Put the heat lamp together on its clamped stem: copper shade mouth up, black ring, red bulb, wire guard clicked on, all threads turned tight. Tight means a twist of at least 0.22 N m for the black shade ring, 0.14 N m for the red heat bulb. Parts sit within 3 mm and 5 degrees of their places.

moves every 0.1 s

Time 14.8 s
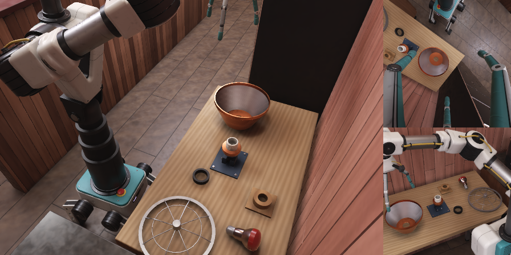C546 R532609477500600500535500594175t500404700i583548700m417548700e478561406

R499499500
R499503492500505500500t500506500i495497500m505497500e498496491
R501509477500513500500t500512500i490494500m510494500e496491477
R502516460500522500500t500512500i490494500m510494500e495492459
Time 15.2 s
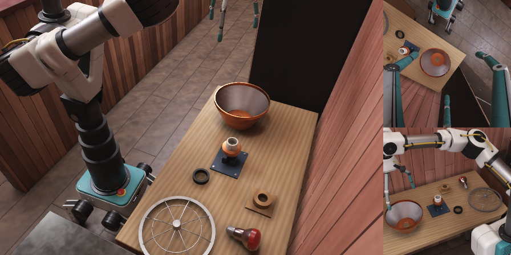C546 R532611474500600500542500591161t500413700i575543700m425543700e478560404

R503522445500529500500t500511500i491495500m509495500e495497446
R503526437500534500500t500511500i490495500m510495500e494501440
R504528433500536500500t500511500i490495500m510495500e492504439
R504528432500537500500t500511500i491495500m509495500e490506441
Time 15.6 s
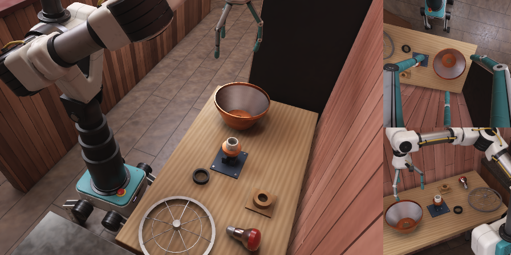C546 R534619454500600500572500570133t500427700i563537700m437537700e476559386

R504528432500537500500t500511500i491494500m509494500e487505444
R504529432500537500500t500511500i491494500m509494500e486507447
R504528433500537500500t500511500i490494500m510494500e486512448
R504529433500537501500t500511500i490494500m510494500
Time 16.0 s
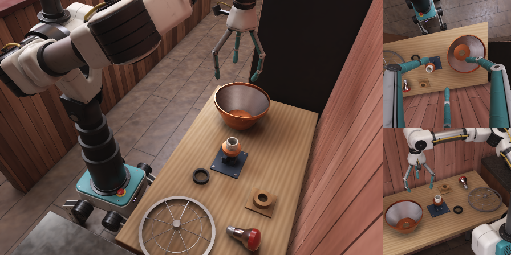C546 R535628432501600500594499535106t500442700i552530700m448530700e471561368

R504529433500537501500t500511500i490494500m510494500
R504529433500537501500t500511500i490494500m510494500
R504528433499537500500t500502500i498499500m502499500
R504528433499537500500t500516498i480489497m520489497e481512463
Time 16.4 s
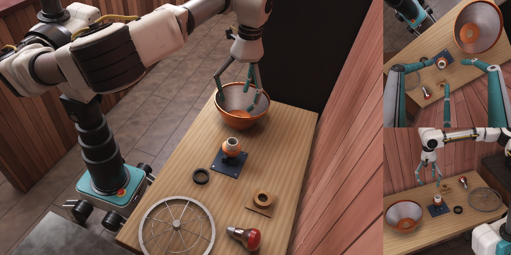C546 R537638410500600501600500495085t500452700i542524700m458524700e466565354

R504528433499537500500t500503500i498499500m502499500e482511467
R505528433499537500500t500513498i485491498m515491498e481511469
R504528433500537500500t500494501i506504501m493504501e481512470
R504528433500537500500
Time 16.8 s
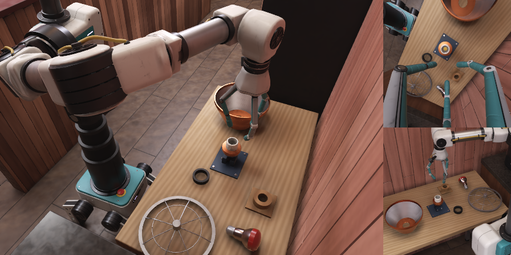C546 R538647388499600501590501455065t500460699i533519699m467519699e459569343

R504528433499537500500t500493501i508505501m492505501
R505528433499537500500
R504528433499537500500
R504528433499537499500e488516481
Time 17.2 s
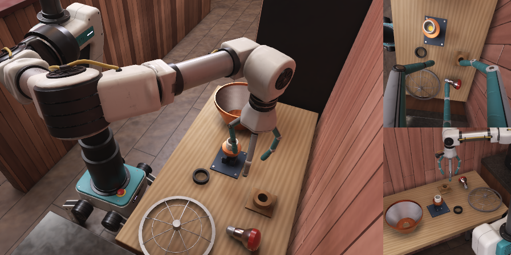C546 R540656367499600501564501423076t500456700i538522699m462522699e454574336

R504528433499537499500e489514484
R504529433499537500500
R505530434499537500500
R504530439499535500500
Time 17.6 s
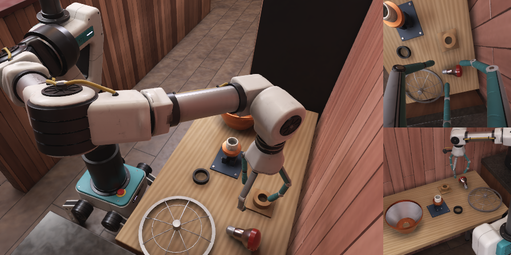C546 R541666345499600501529501404076t500456700i538522699m462522699e451579331

R503530446499531499500
R502529459499525499500
R501527473499518499500e503514498
R501521486499511500500
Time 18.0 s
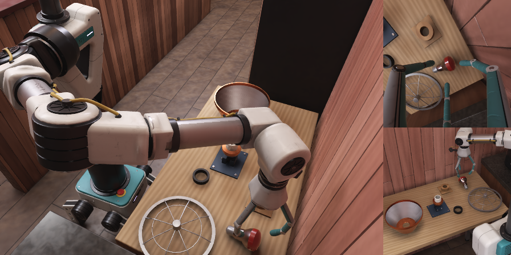C546 R542676332500600500502500400076t500456700i538522699m462522699e451584329

R500514495
R500508499
R499505501
R499503501
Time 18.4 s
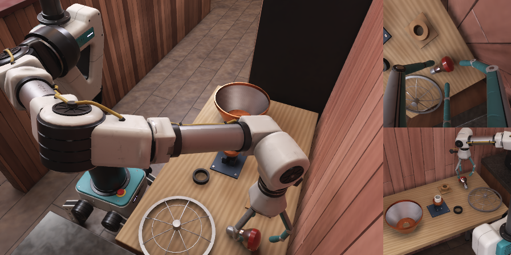C546 R542679331500600500499500400076t500456700i538522699m462522699e452586329

hold
hold
R499499502
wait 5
R499497502
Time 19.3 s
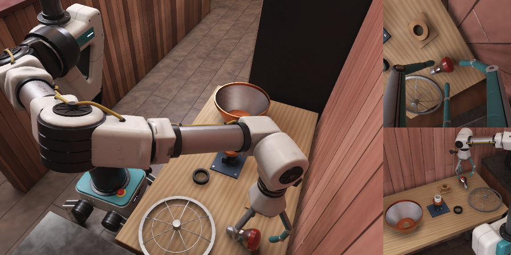C546 R542680331500600500499500400076t500456700i538522699m462522699e452586329

hold
hold
R499498502
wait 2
R497507501
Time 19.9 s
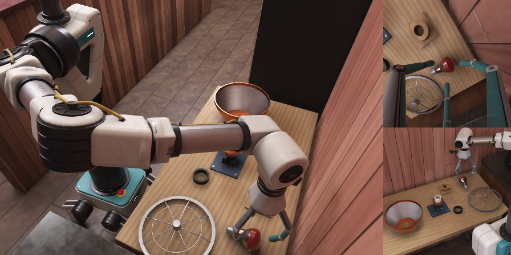C546 R542679331500600500499500400076t500456700i538522699m462522699e452586329

R495517501500499500500
R495526500
R496530500500498500500
R497528501
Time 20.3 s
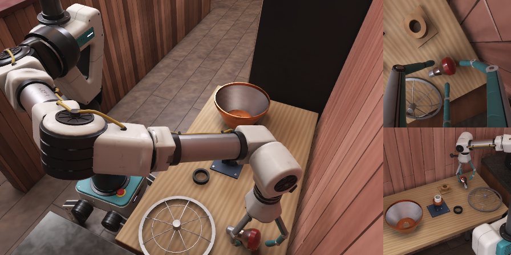C546 R541687331499600500500500400076t500456700i538522699m462522699e452589328

R498523502
R499514502
hold
hold
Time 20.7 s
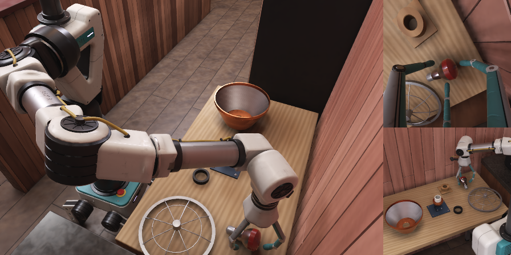C546 R541692331499600500501500400076t500456700i538522699m462522699e452592328

R499499501
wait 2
Rt500506500i495497500m505497500
Rt500511500i490494500m510494500
Rt500512500i490494500m510494500
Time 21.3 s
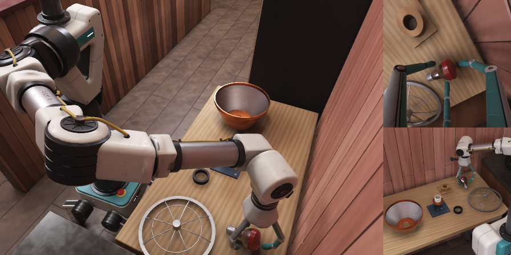C546 R541693331500600500501500400065t500461700i534520700m466520700e452593328

Rt500512500i490494500m510494500
Rt500503499i496498499m504498499
Rt500508498i489493497m510494497
Rt500513496i482489495m517490495
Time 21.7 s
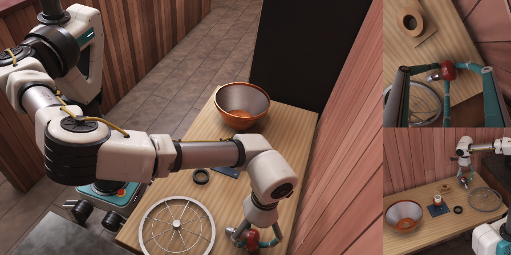C546 R541693331500600500501500400048t500470699i526516699m474515699e452593328

Rt500516496i480488494m519489494
R499491503500500497500e495496497
R499479504499498493500i481488494e483486491
R499464510497496485500
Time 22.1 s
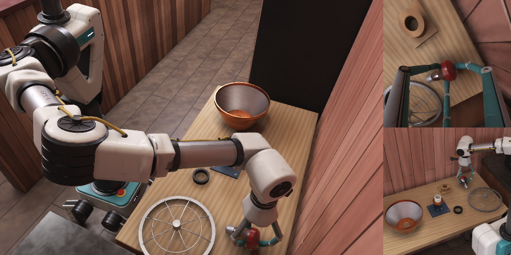C546 R541691331502600500501500400046t500471698i525515699m475514699e451591327

R500452519496493476500
R502447530494491468500
R504446538493489463500
R506448545491488460500
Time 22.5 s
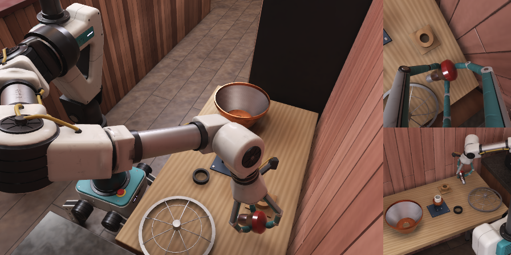C546 R544675337532595494508491401045t500471698i525515699m475514699e434584318

R507451549490488459500
R508457551489489459500
R508464551488489459500e475555483
R508477546488491460500e485570488
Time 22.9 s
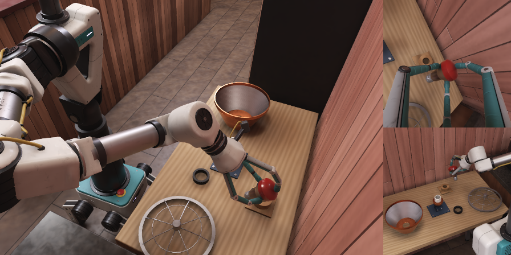C546 R549660352569571489513473404045t500471698i525515699m475514699e423591312

R507494538487492461500e490577493
R505512530488494464500i482487494
R503529522489495470500e495576504
R501540515492497478500e493573507
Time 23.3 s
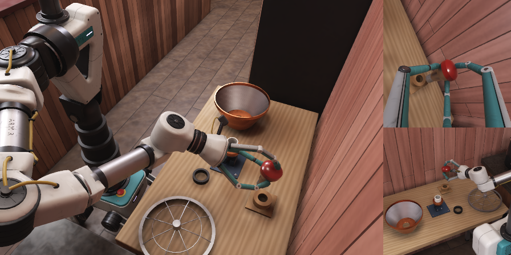C546 R553659362592538488506457410045t500471698i526515699m475514698e422614311

R499542508494498485500e490565509
R498536504496499490500e488551508
R498524502e489535506
R499514501e491523504
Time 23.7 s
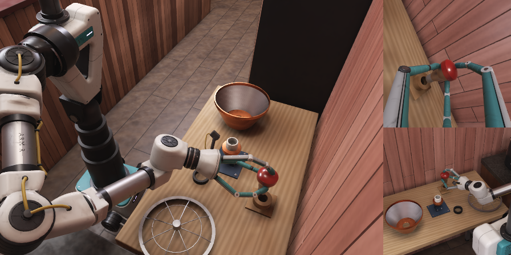C546 R553670364596525488501452412045t500471698i526515699m475514698e419632314

R500507500499500498500e493516503
R500504501e494511502
R499502501e495507501
hold
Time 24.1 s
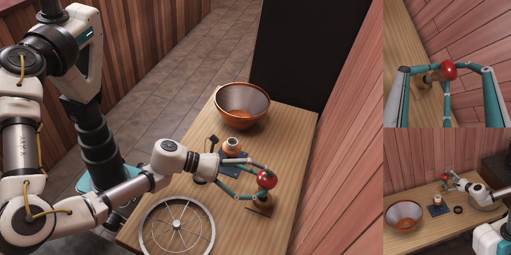C546 R554672363596524488501451413045t500471698i526515699m475514698e418636315

hold
hold
hold
R501500501501500500500
R503501500502500501500e497505501
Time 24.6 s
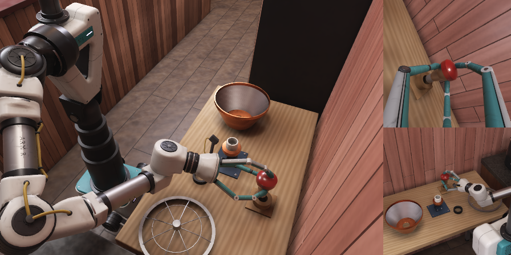C546 R554672363596524488501452412045t500471698i526515699m475514698e418636315

R503503500e496509502
R502504501e495511502
R500505501e495511503
R500505501e494511503
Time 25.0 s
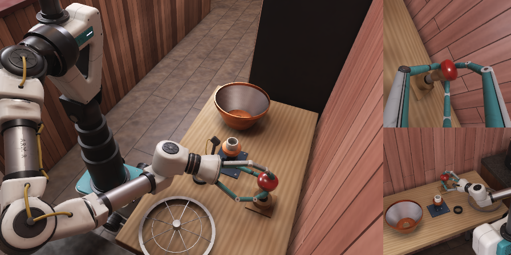C546 R554674363596525488501453412045t500471698i526515699m475514698e417639316

R499506501e494511503
R499506501e494512503
R499506501e494512503
R500505501e494512504
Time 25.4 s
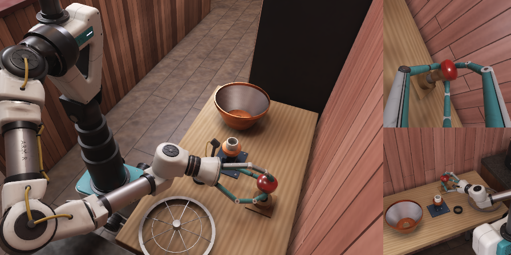C546 R554676363596525488501453412045t500471698i526515699m476514698e415643317

R499506502i481487494m517489495e494512504
R499507502e494512504
R499507501e494512504
R500505501e494511504
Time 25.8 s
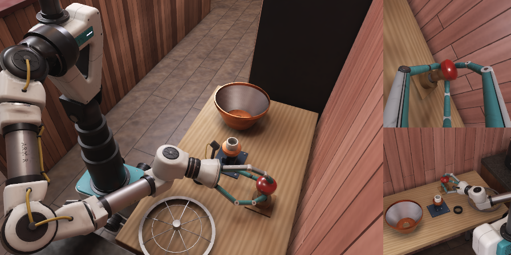C546 R554679363596525488501453412045t500471698i526515699m476514698e414647318

R500505501e494511504
R499505501e494511504
R499505501e494511505
R499506501e494512505
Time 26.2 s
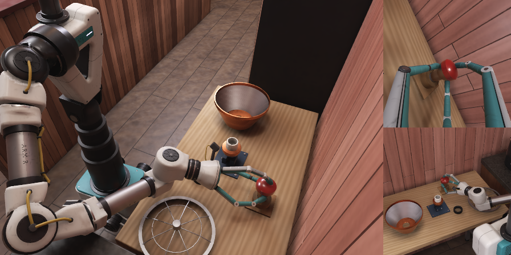C546 R554680363596524488501453412045t500471698i526515699m476514698e413650320

R500499501m516488495e499500499
hold
hold
hold
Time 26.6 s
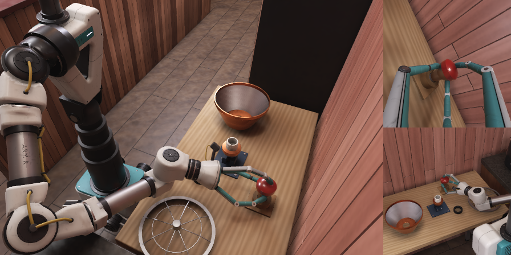C546 R554680363596524488501453412045t500471698i527515699m476514698e413651320

Ri479487493m515488495
hold
Rt500513497i480488494m514488496
R499499502t500506499i491494498m507494498
R499499502501500500500t500499500i501500500m501500500e496505502
Ri501500500m500501500e494507503
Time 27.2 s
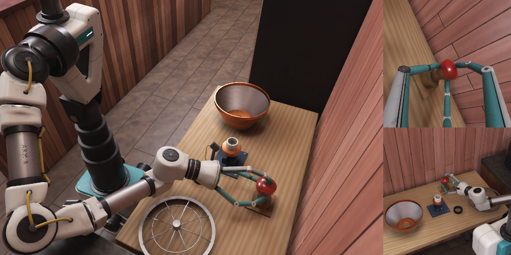C546 R554680363596525488501454411048t500470699i528515699m475515699e413651320

R500498501500500500500t500499500i501501500m499501500
R500498501t500498500i501501500m498501500e494508504
R500498501500500499500t500497500i502501500m497501500e494509504
R495492502497499502500t500490500i507504500m491505500e493503500
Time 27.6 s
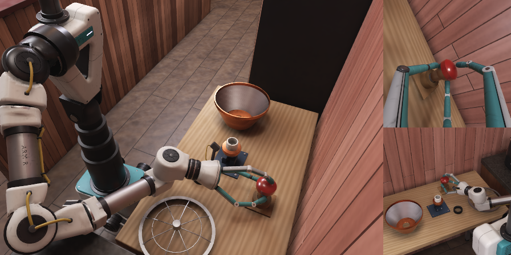C546 R555679363596524488501453411054t500467699i530517699m473517699e411653321

R487482503490497508500t500485500i512507500m486507500e495487491
R479475505482494514500t500487501m487507501e499468483
R475471507475490519500
R472478511471487523500i503502500
